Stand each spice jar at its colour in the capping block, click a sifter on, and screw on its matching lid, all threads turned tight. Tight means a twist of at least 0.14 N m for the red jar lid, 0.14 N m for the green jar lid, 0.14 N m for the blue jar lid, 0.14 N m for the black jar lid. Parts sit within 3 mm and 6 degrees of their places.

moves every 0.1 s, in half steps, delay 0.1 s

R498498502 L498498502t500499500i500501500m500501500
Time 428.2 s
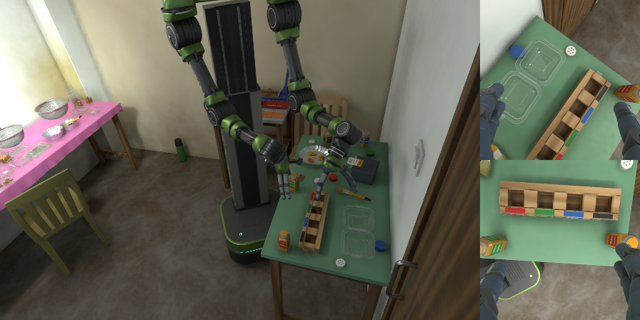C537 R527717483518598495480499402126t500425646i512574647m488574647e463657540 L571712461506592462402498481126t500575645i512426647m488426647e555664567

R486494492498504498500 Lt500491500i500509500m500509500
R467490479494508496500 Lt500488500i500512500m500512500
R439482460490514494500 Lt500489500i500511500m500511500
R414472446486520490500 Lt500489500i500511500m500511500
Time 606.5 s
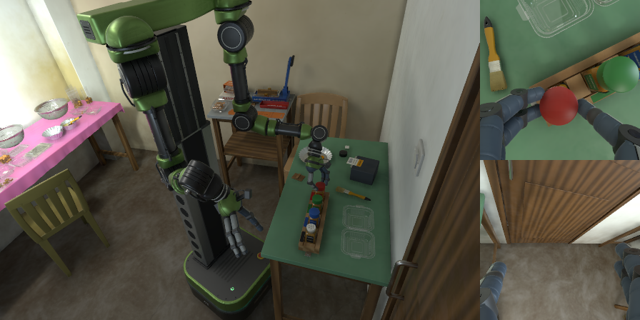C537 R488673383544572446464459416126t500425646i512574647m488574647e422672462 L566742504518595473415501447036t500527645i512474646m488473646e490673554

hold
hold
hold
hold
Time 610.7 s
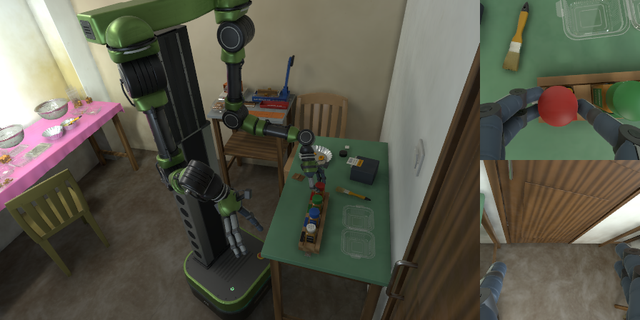C537 R488673383544572446464459416126t500425646i512574647m488574647e422672462 L565743503535593484444507418036t500526645i512472646m488473646e478672559

L504498506500634500500
L504498506502610502500
L502498504502568502500
hold
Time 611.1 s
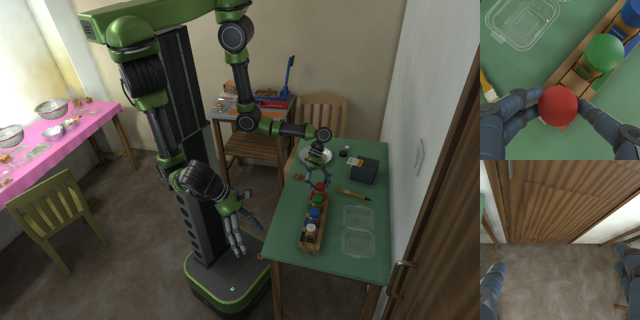C537 R489673383544572446464459416126t500425646i512574647m488574647e422672462 L566743504512592463401507485037t500526645i512472646m488473646e496673552

hold
hold
L500498502500500500500
hold
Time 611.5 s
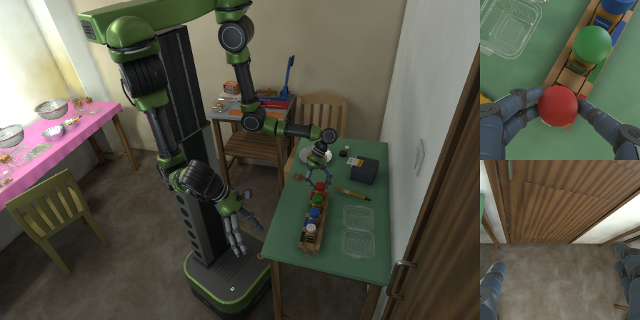C537 R488673383544572446464459416126t500425646i512574647m488574647e422672462 L565743504509593463401507492037t500526645i512472646m488473646e497672551

hold
hold
hold
L498498500500498500500t500494499i500505499m500505499
L498498500500496500500t500499500i500501500m500501500
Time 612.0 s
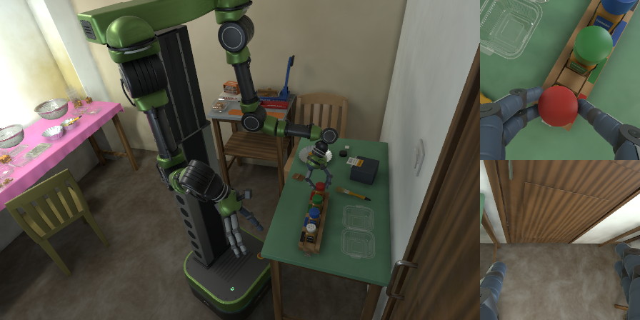C537 R488673383544572446464459416126t500425646i512574647m488574647e422672462 L566743504509593463400506492037t500526645i512472646m488473646e498672551

L498498500500494500500t500501500i500499500m500499500
L498498500500486500500t500502500i500497500m500497500
L496500500500450498500t500502500
L494500498500410498500
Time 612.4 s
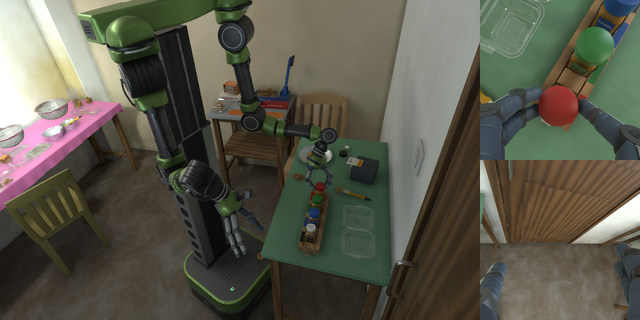C537 R488673383544572446464459416126t500425646i512574647m488574647e422672462 L566743504511593464401506486041t500529645i512471646m488471647e495673552

L492500496500380500500
L492496494498370500500
L494496494498368500500
L496498494498368498500
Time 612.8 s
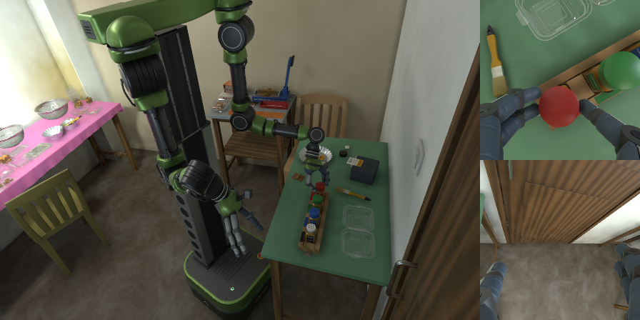C537 R488673383544572446464459416126t500425646i512574647m488574647e422672462 L566743503529593477425507434043t500530645i512469646m488470646e483673556

L500498494498378498500t500501500
L500498494498390496500t500502500
L500498494498400498500
L500498494498404498500t500501500
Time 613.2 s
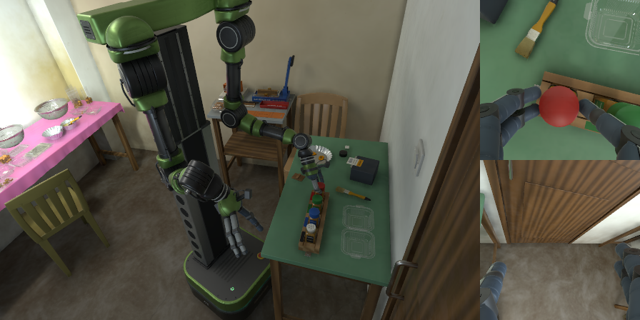C537 R488673383544572446464459416126t500425646i512574647m488574647e422672462 L566743503537593503489508401044t500530645i512469646m488470646e475672563

L502498494498406498500
L502498494498422498500
L502496496498450498500t500501500
hold
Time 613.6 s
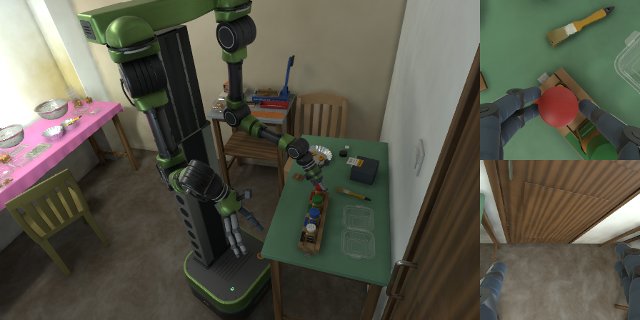C537 R488673383544572446464459416126t500425646i512574647m488574647e422672462 L566743502530593523546507412045t500531645i512469646m488470646e480672563

L498498502
hold
hold
L498500502500502498500t500496500i500505500m500505500
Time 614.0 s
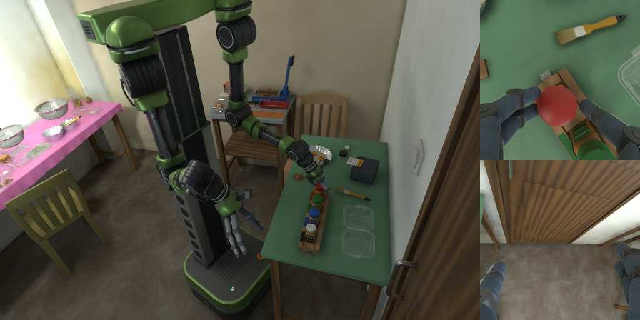C537 R488673383544572446464459416126t500425646i512574647m488574647e422672462 L566743502529593525551507414046t500532645i512469646m488469646e480672563

L498500502500504498500
L498500502500506498500t500496500m500505500
L498498502500512500500t500496500i500499500m500499500
L496500504500536500500t500499500i500501500m500501500
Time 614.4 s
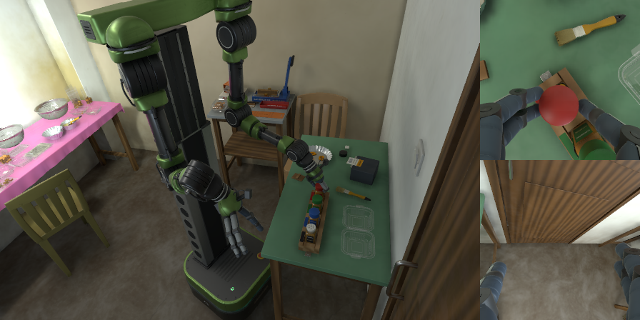C537 R488673383544572446464459416126t500425646i512574647m488574647e422672462 L566743502530592524550507413039t500529645i512472647m488473647e480672563

L496500506500564502500t500495499i500505499m500504499
L496500508500584500500t500492498i500509498m500509498
L496500506500594500500t500490497i500510498m500509498
L498500506498598498500t500489497m500508498
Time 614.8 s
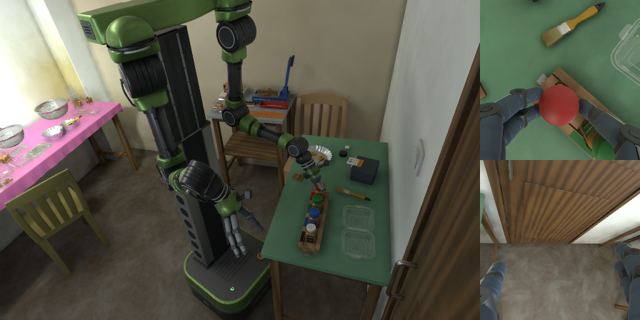C537 R488673383544572446464459416126t500425646i512574647m488574647e422672462 L565743503536592512515508401037t500528645i512473646m488474646e475671564

L498500504498608500500
L500498504498618500500
L500498506500628500500
L502498506500632500500
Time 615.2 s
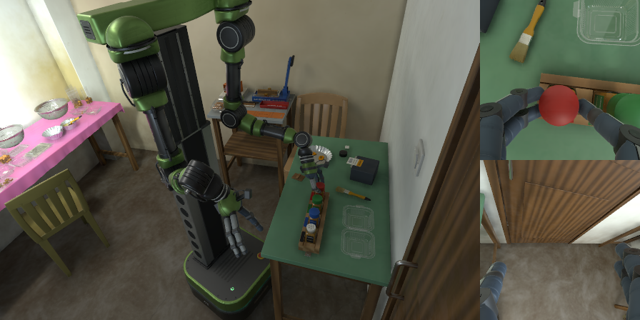C537 R488673383544572446464459416126t500425646i512574647m488574647e422672462 L565743503537592491461507408036t500527645i512473646m488474646e475672561

L504498506500634500500
L504500506500634500500
L502498506500610502500
L500498504502568502500
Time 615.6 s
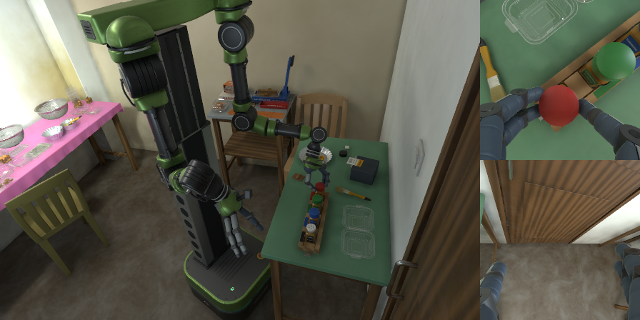C537 R488673383544572446464459416126t500425646i512574647m488574647e422672462 L565743504518592465404508472036t500527645i512473646m488474646e494673553

hold
hold
hold
hold
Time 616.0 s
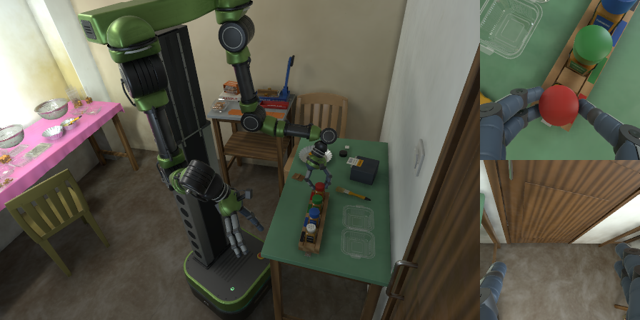C537 R489673383544572446464459416126t500425646i512574647m488574647e422672462 L565743504509592463401507492036t500527645i512473646m488474646e497673552

hold
L500498500500498500500t500494499i500506499m500505499
L500498500500496500500t500498500i500501500m500501500
L498498502500494500500t500501500i500499500m500499500
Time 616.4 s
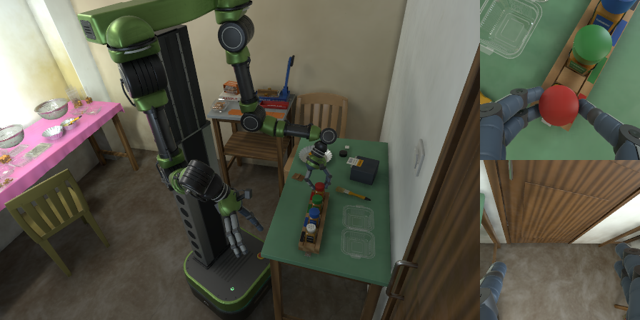C537 R488673383544572446464459416126t500425646i512574647m488574647e422672462 L565743504510592463401507492037t500527645i512473646m488474646e497672552

L498500502500486500500t500502500i500497500m500497500
L496500500500450500500t500503500i500497500m500497500
L496500496500410500500
L492498496498380500500
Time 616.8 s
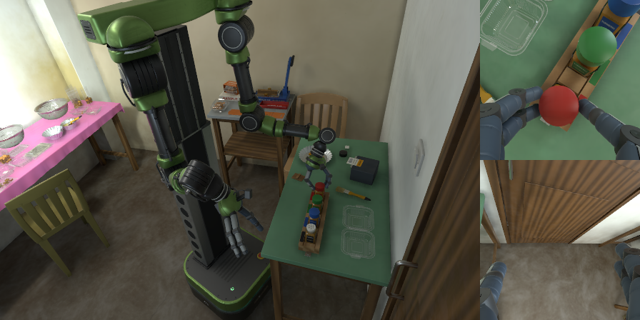C537 R488673383544572446464459416126t500425646i512574647m488574647e422672462 L566743504514593465402507481042t500530645i512471647m488471646e495673552

L492496494498370500500
L494496494498368498500m500499500
L496498494498368498500t500501500
L498498494498378498500
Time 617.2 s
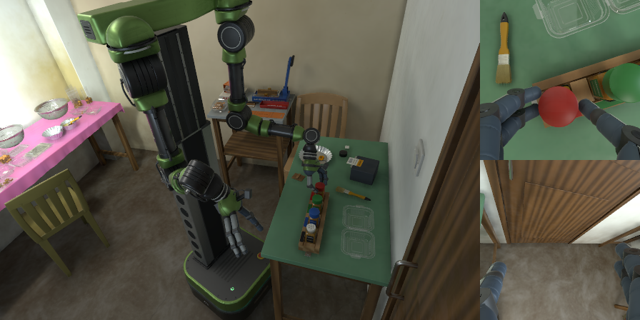C537 R488673383544572446464459416126t500425646i512574647m488574647e422672462 L565743503533593483440508421044t500531645i512470647m488470646e479672558

L500498494496388498500
L502498494496398496500
L502498494498406496500
L500498494498410498500
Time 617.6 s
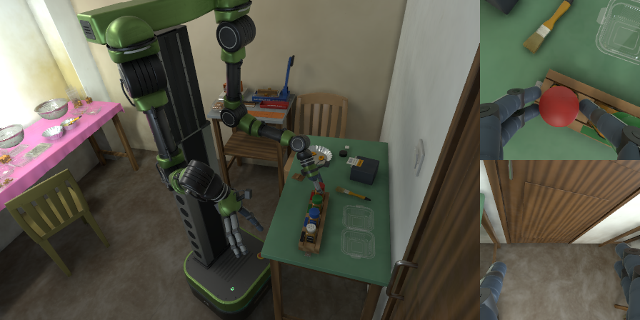C537 R488673383544572446464459416126t500425646i512574647m488574647e422672462 L565743503537593509505508400045t500532645i512469647m488470646e475671564

L500496494498422498500
L502496496496448498500
hold
hold
